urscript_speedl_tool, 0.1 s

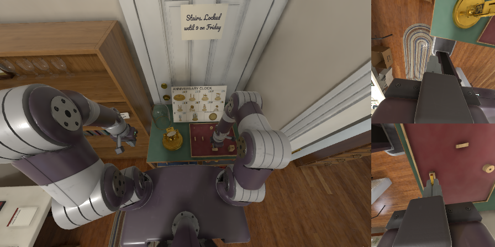R 192 810 332, 1 100 1, -5 -1 100, 5. L -273 577 250, 0 100 0, 100 0 3, 0. Base. Camera 902, -1 84 54, 100 1 0

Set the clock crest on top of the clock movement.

speedl(in_tool([0.203, 0.046, -0.127, -0.02, 0.05, -0.18]), a=5) # right
rq_move(255) # right
speedl(in_tool([0.000, 0.000, 0.000, 0.00, 0.00, 0.00]), a=5) # left
rq_move(255) # left
set_base([0.000, 0.000, 0.00])
